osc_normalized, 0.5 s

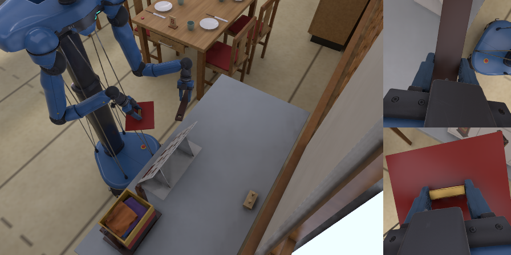R 297 11 234, 39 31 -87, 62 -78 0, 59. L 466 256 232, 19 -38 -90, -95 -32 -7, 43. Base. Camera 1117 -675 1531, -31 48 -82, 84 54 0

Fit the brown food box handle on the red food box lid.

[0.000, 0.000, 0.000, 0.000, 0.000, 0.000, -0.05, 0.000, 0.000, 0.000, 0.000, 0.000, 0.000, 0.29, 0.011, -0.817, 0.002]
